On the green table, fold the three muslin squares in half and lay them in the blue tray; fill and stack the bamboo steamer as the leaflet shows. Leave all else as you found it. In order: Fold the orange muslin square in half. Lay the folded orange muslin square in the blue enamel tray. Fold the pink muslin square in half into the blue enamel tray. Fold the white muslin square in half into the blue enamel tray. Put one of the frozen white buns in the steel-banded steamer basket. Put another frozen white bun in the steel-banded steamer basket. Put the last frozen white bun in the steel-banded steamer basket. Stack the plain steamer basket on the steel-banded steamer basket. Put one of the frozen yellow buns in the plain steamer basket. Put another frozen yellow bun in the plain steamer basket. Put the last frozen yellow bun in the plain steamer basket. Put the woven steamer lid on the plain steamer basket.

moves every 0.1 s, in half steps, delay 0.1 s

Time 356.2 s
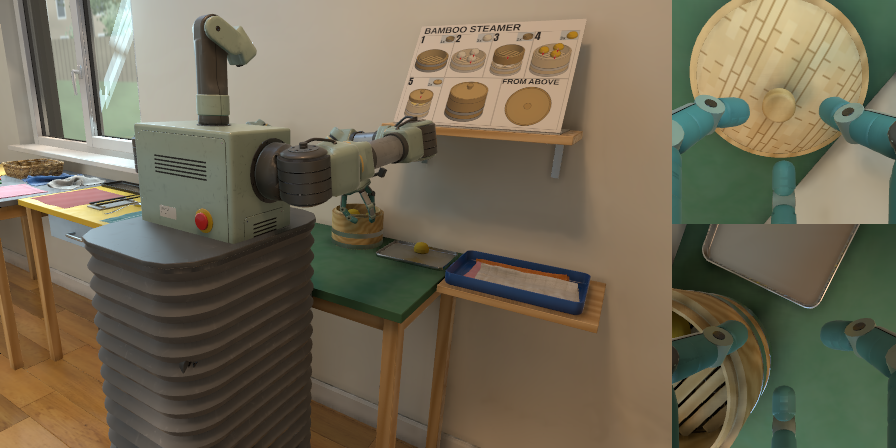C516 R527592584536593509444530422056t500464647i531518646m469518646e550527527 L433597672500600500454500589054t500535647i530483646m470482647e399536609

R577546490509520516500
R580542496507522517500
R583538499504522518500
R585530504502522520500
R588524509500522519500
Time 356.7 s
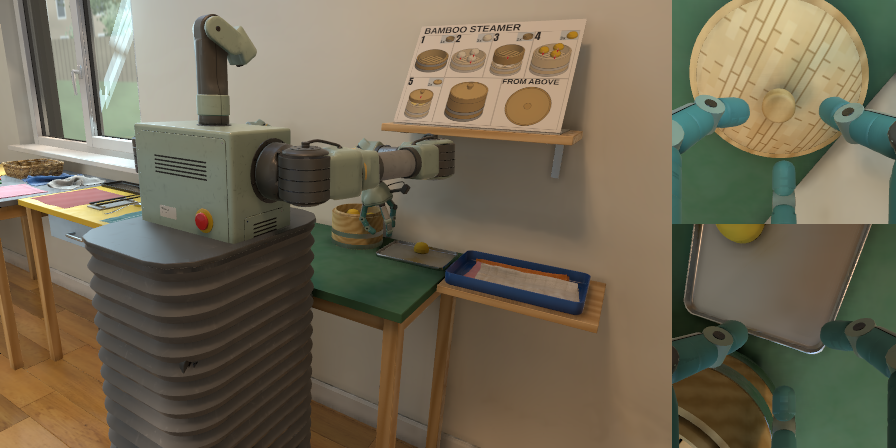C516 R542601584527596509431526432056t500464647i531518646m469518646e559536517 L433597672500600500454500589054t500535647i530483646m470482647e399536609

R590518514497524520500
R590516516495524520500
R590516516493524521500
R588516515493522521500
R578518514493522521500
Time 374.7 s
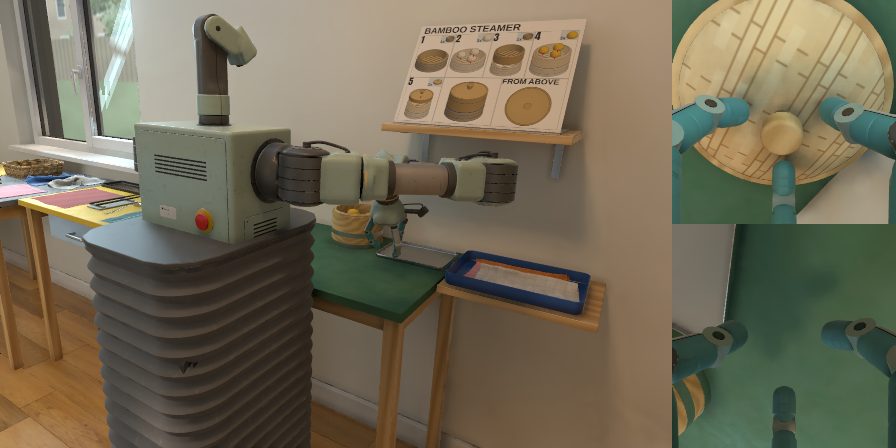C516 R541600545514593535432535435056t500464646i531518646m469518646e579540472 L433607671500600500454500589053t500535647i530483646m470483647e398542609

Lt500495500i495503500m505503500
Lt500495500i495503500m505503500
Lt500495500i496503500m505503500
Lt500495500i495503500m505503500
Lt500495500i495503500m505503500
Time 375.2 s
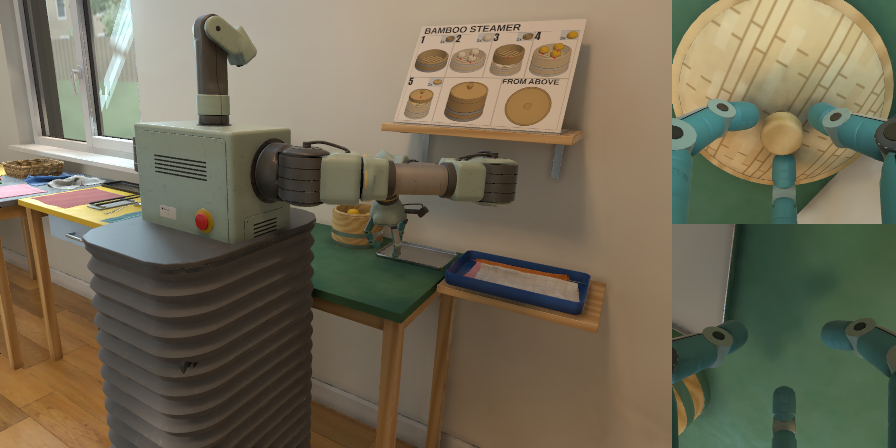C516 R541600545514593535432535435056t500464646i531518646m469518646e579540472 L433607671500600500454500589037t500526647i524487647m477487647e398542609

Lt500495500i495502500m505503500
Lt500495500i498501500m505503500
Lt500499500i500500499m505503500
Lm505503500
Lt500498499i498501499m501501499
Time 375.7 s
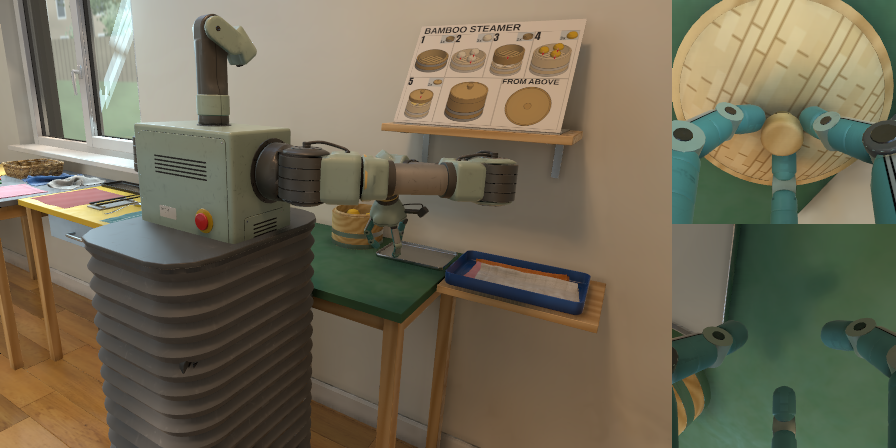C516 R541600545514593535432535435056t500464646i531518646m469518646e579540472 L433607671500600500454500589025t500521647i520488647m484491647e398542609

Lt500492497i491505497m507504496
Lt500487495i485509493m513507492
Lt500487495i484510493m514508492
hold
Li486510493
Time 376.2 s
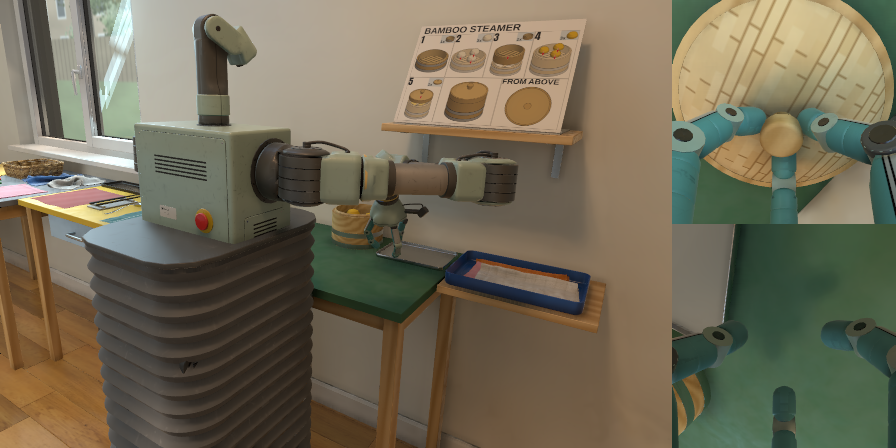C516 R541600545514593535432535435056t500464646i531518646m469518646e579540472 L433607671500600500454500589022t500519646i518488646m486492646e398542609

hold
hold
L498488495
L499480496
L503468492
L511458487
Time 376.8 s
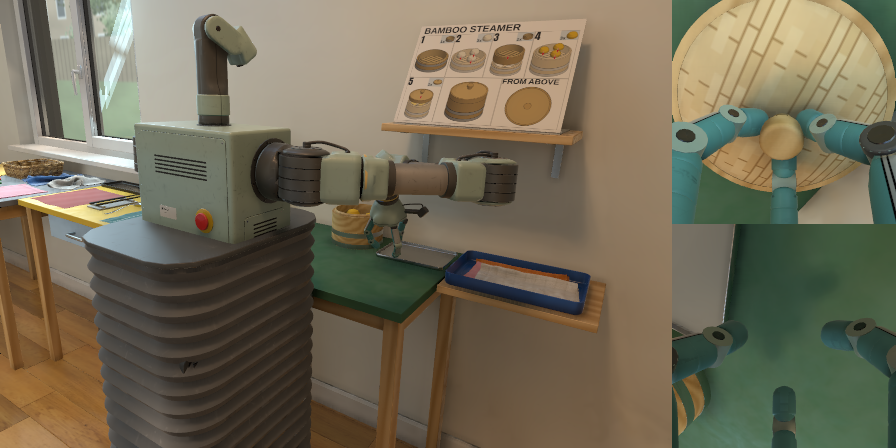C516 R541600545514593535432535435056t500464646i531518646m469518646e579540472 L433606671500600500454500589018t500518646i517489646m488493645e398542609

L524452479
L539448471t500488494i486511492m513507493
L553444461t500486493i484513490m515508491
L565442452t500484492i482514489m517509490
L573440449m516509490
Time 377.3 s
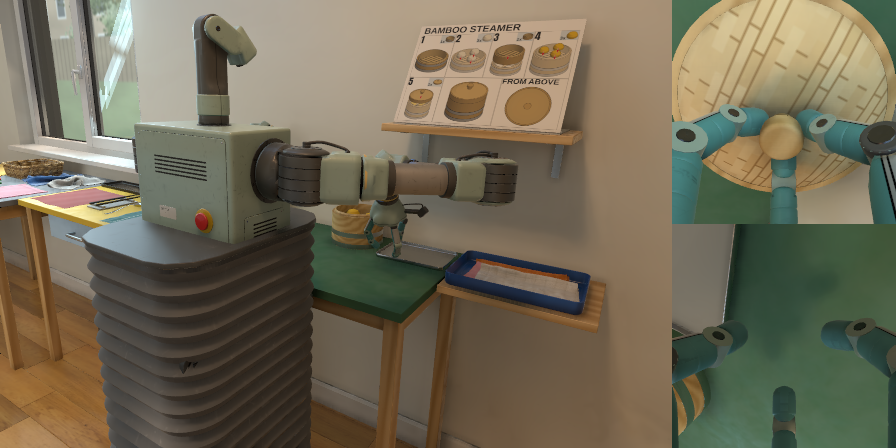C516 R541600545514593535432535435056t500464646i531518646m469518646e579540472 L439597667501600501454500589018t500517646i517490646m489493645e397537609

L575440447
L578442446
L578444446
L580448445497500501500
L581454443
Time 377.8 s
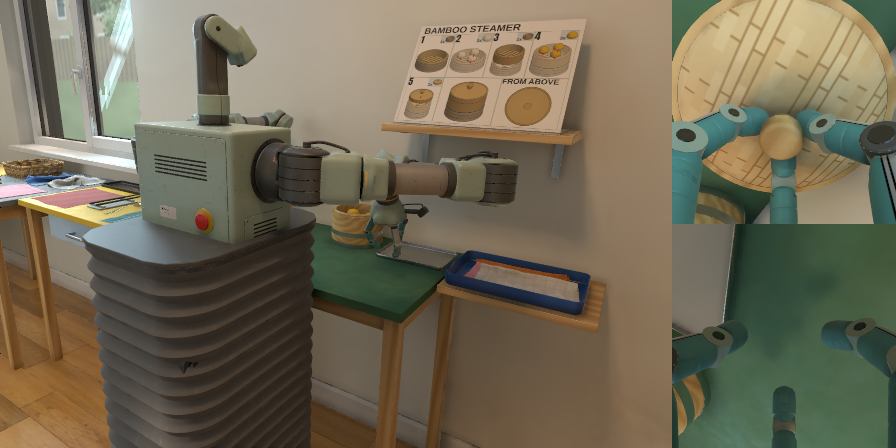C516 R541600545514593535432535435056t500464646i531518646m469518646e579540472 L454587658500600501454500589017t500517646i517490646m489493645e402530608

L583458442
L583462442
L586466441
L586470441
L586476441m515509491
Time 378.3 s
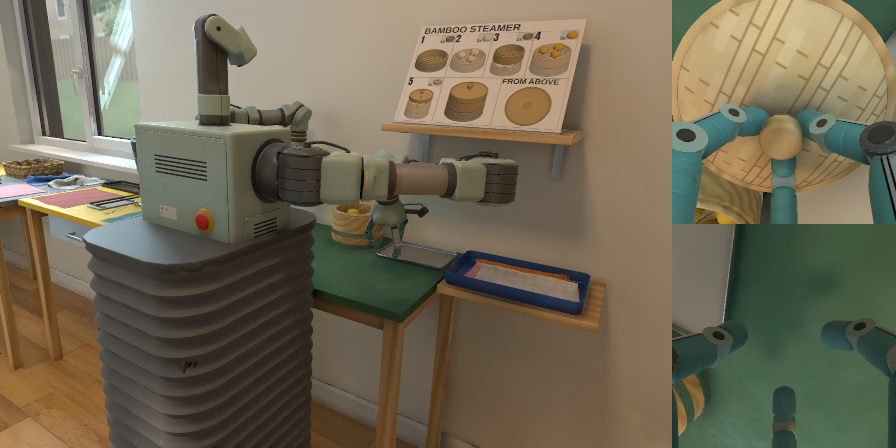C516 R541600545514593535432535435056t500464646i531518646m469518646e579540472 L470580647500600500454500589017t500517646i517490646m489493645e412526607

L586480441
L587486439
L588490439502500501500
L588494439
L588496439
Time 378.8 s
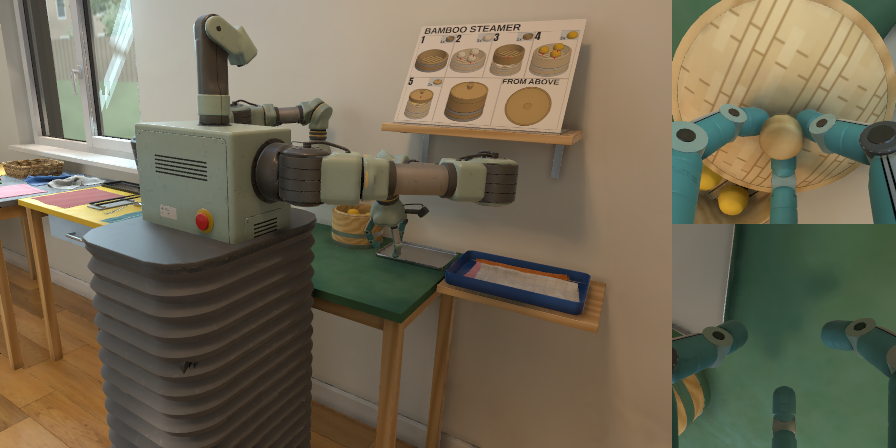C516 R541600545514593535432535435056t500464646i531518646m469518646e579540472 L488577636499600500454500589017t500517646i517490646m489493645e424524603

L588498439
L587498439500500500500
L587498439
L584498440i482515488m514509491
L579498442
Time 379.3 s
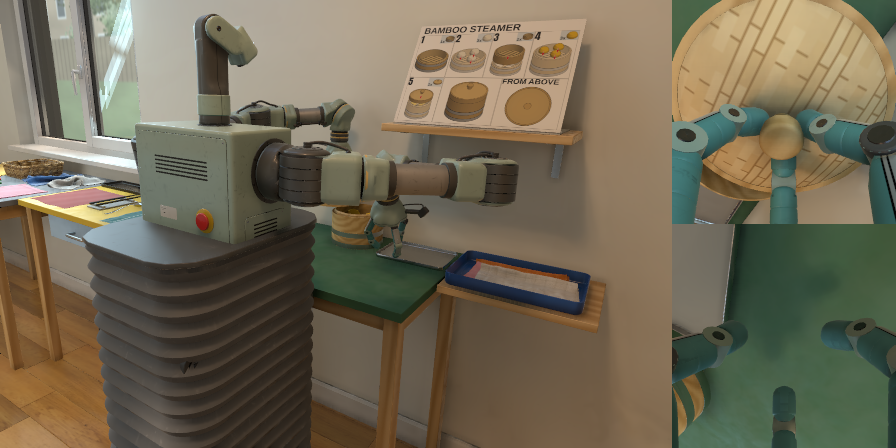C516 R541600545514593535432535435056t500464646i531518646m469518646e579540472 L505577625499600500454499589017t500517646i517490646m489493645e440523596

L571498448500500500500
L560498455
L549498462
L538498471
L527498477
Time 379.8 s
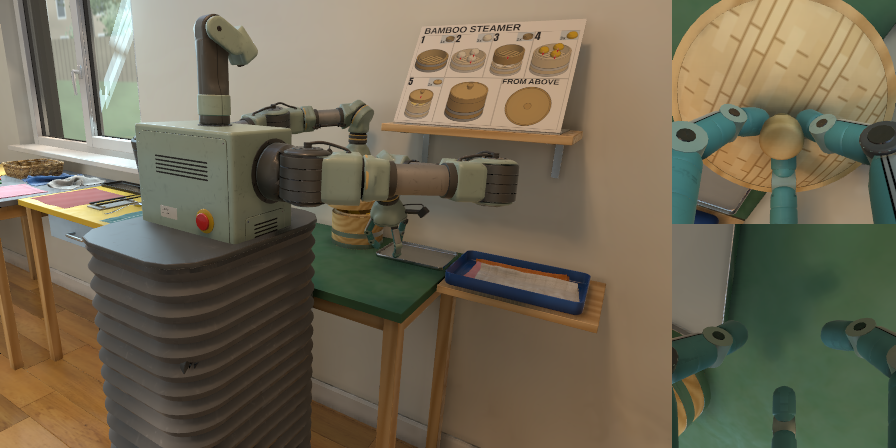C516 R541600545514593535432535435056t500464646i531518646m469518646e579540472 L519577617498600500454499589017t500517646i517490646m489493645e455524586

L514502484
L504506489
L498506495
L495504496t501484492i483515489m513509492
hold
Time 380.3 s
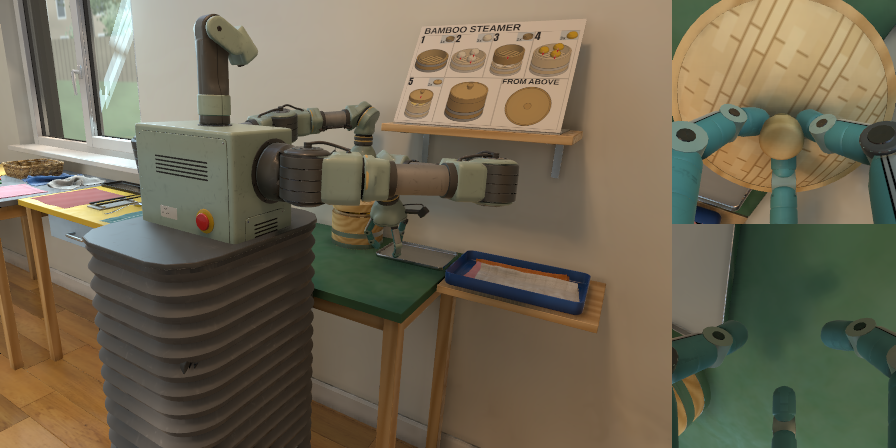C516 R541600545514593535432535435056t500464646i531518646m469518646e579540472 L522578615498600500454499589017t500517646i517490646m489493645e461525581

hold
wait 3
L491500497
L488502498
L488504498
L491506497
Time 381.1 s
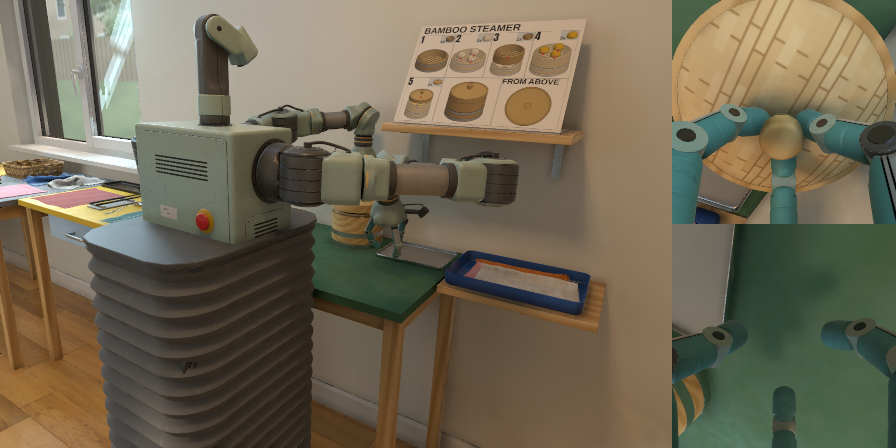C516 R541600545514593535432535435056t500464646i531518646m469518646e579540472 L522579615498600500454499589017t500517646i517490646m489493645e461526581

L492504497
Lt501484492m512509493
hold
hold
L493498496
hold
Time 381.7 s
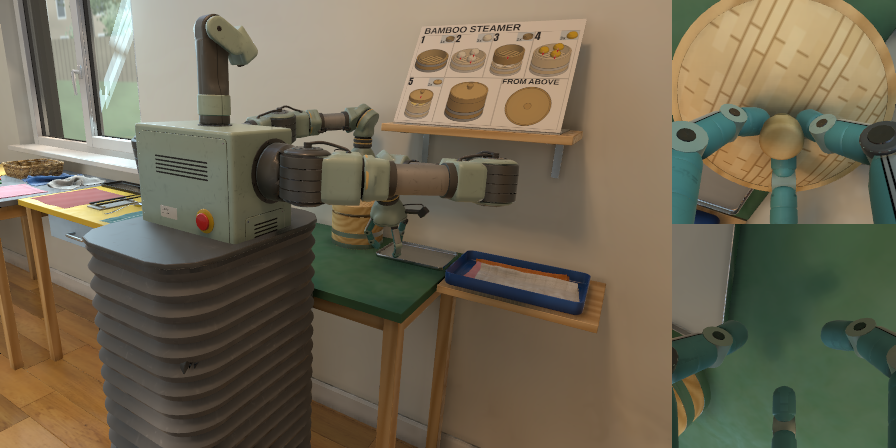C516 R541600545514593535432535435056t500464646i531518646m469518646e579540472 L522580615499600500454499589017t500517646i517490646m489493645e460526582

L492502497
L492506497
L492508497
L495508496
L495506496
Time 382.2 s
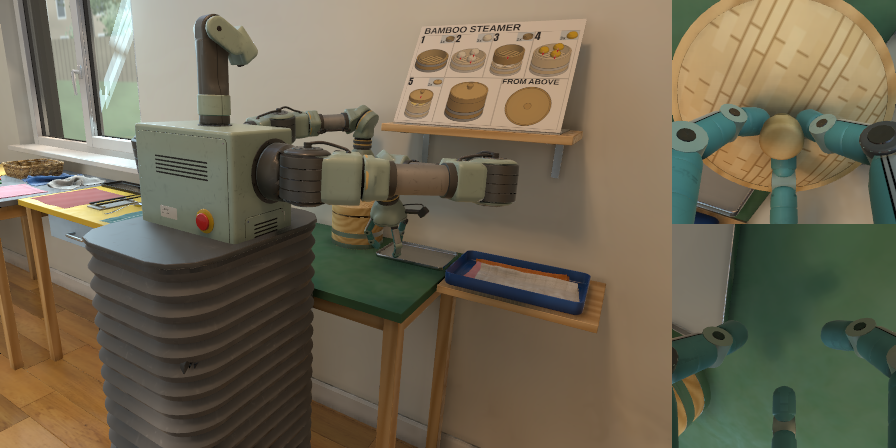C516 R541600545514593535432535435056t500464646i531518646m469518646e579540472 L522581615499600500454499589017t500517646i517490646m489493645e459527583

L495504496
L493504496t501484491i482515488m511509493
hold
hold
hold
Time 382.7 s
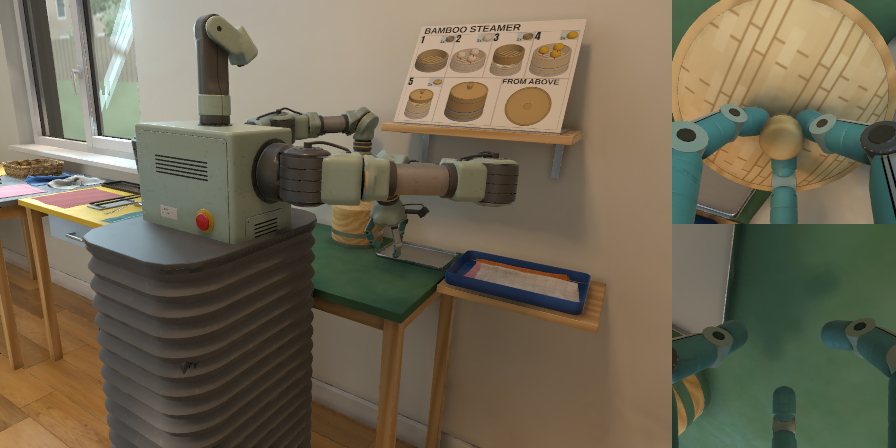C516 R541600545514593535432535435056t500464646i531518646m469518646e579540472 L522582615499600500454499589017t500517646i517490646m489494645e459527583

hold
hold
hold
L490498499t501484492m510509494
hold
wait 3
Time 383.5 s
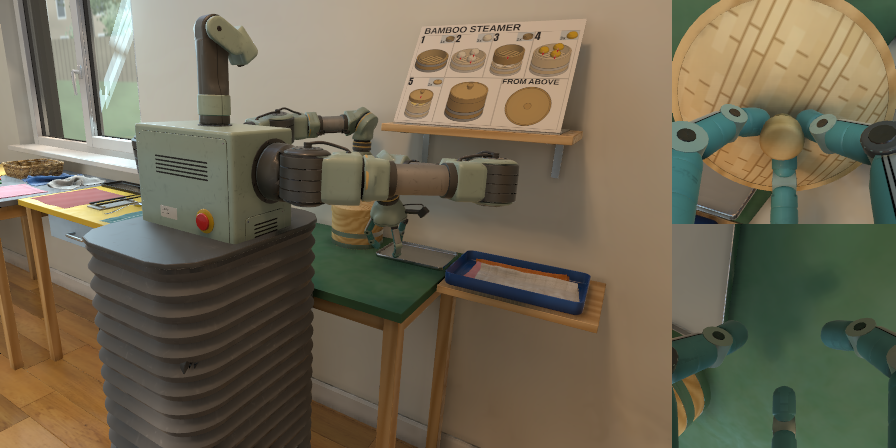C516 R541600545514593535432535435056t500464646i531518646m469518646e579540472 L521582615499600500454499589017t500517646i517490646m489494645e459527584

Rt500494500i505503500m495502500 L492500497t501488494i487511492m507506496
Rt500486500i512507500m488507500 Lt500497499i496503498m502502499
Rt500479500i518510500m482510500 Lt500501500i501500500m499500500
Rt500475500i522512500m478513500 Lt500502500i502499500m498499500
Rt500472500i523513500m477514500 Lt500503500i503498500m497498500
Rt500476500i521512500m478513500 Lt500504500i504498500m495497500
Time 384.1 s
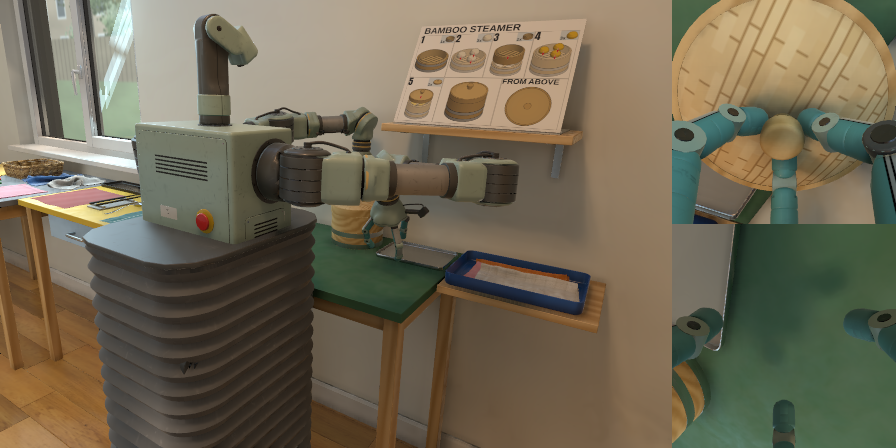C516 R541600545514593535432535435097t500442647i549528647m451528647e579540472 L521582615499600500454499589021t500519646i518489646m487493645e458527584

Ri515509500 Lt500515500i513493500m483490501
Lt500525500i522488500m473484500
Rt500498500 Lt500526500i524486500m467481499
Lt500525500i523487500m470483498
Lt500524500i522487500m478487500
